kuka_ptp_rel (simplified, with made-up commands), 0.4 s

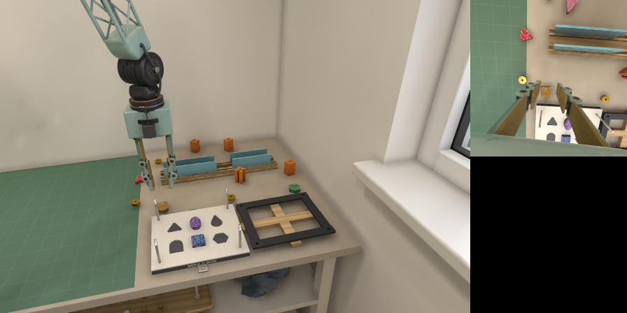R joints -11 43 115 -2 22 -36, 712 131 881, 0 -2 -100, 76 -65 1, 46. Torso joints 167. Base. Camera 263 -578 1404, 65 58 -48, 66 -75 -3

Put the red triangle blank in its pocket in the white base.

PTP_REL {A1 -7.51, A2 1.38, A3 -5.13, A4 0.03, A5 3.61, A6 13.36}
